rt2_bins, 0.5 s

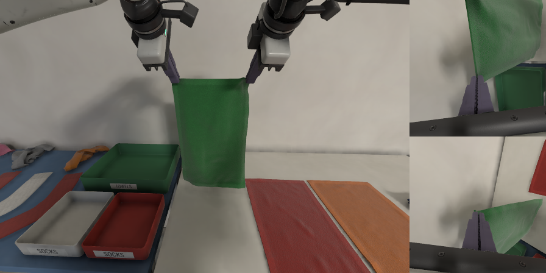R 663 -133 1263, 77 3 -64, -64 3 -76, 1. L 671 89 1264, 76 -10 -64, -64 2 -77, 2. Base. Head 0 26. Camera 162 0 1316, 90 0 -44, 0 -100 0

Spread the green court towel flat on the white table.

0 128 128 128 128 128 128 253 128 128 128 128 128 128 252 128 128 128 128 128
